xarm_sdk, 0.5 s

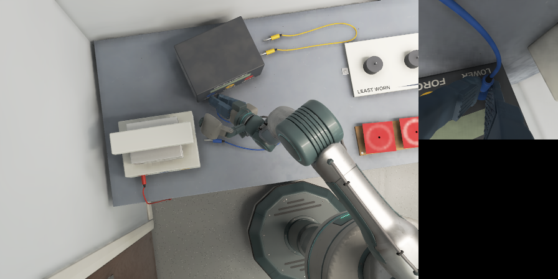R 609 328 952, 66 52 -54, -22 82 53, 11. Base. Camera 336 393 2311, 11 -2 -99, -21 -98 -1
arm.set_servo_cartesian([609.1, 328.2, 952.2, 135.6, 41.0, 162.3])
arm.set_gripper_position(106)
base.move(0.0, 0.0, 0.0)

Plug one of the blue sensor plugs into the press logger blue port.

arm.set_servo_cartesian([606.0, 329.4, 949.9, 135.5, 41.0, 162.2])
arm.set_gripper_position(247)
base.move(0.2, 0.0, 0.0)
